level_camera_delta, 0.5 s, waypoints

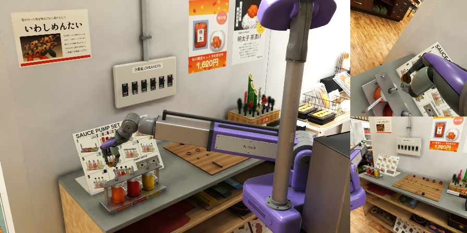R -283 723 1324, 1 100 1, -90 0 43, 6, tips 16 27 122, 15 64 122, 7 33 70, -8 29 64, -17 31 56. Base. Camera 925, 0 36 93, 100 0 0

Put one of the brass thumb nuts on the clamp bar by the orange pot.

R481532450499484501494t502521492i503482495m500500500r500500499l501500501 B500500500
